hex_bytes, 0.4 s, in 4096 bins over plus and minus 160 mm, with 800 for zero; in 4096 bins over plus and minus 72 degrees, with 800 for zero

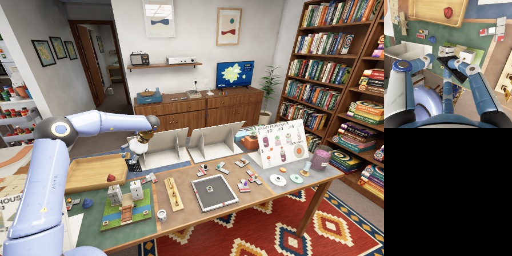R -322 521 646, -55 84 6, 83 55 -11, 21, tips 0 -37 147, 8 4 147, -8 4 147. Base. Camera 801, -1 47 88, 100 2 0

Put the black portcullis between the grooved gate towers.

6A3719AD787C707681F59800800800800800800800800800800800800
